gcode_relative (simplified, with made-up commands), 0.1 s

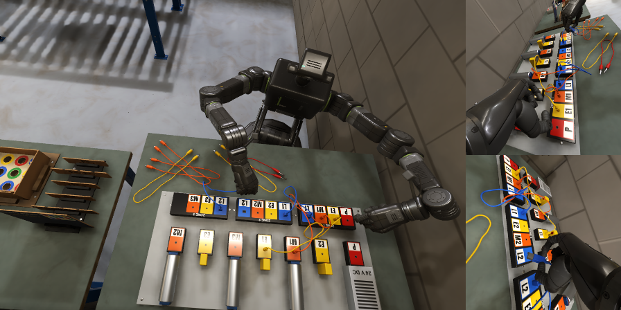R 713 -103 957, 28 -11 -95, 48 88 4, 2, tips 20 34 106, 22 57 109, 7 45 62, -10 43 56, -22 41 51. L 660 322 984, -19 -19 -96, -71 71 0, 12, tips 17 -27 107, 18 -66 108, 7 -44 74, -10 -40 66, -21 -39 59. Base. Camera 1004 -104 1742, -47 -9 -88, -32 94 8

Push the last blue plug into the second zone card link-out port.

T1 G91 G1 X4.1 Y2.7 Z4.6 A-1.1 B-2.7 C2.8 S0.0
T2 G91 G1 X0.0 Y0.0 Z0.0 A0.0 B0.0 C0.0 S12.7
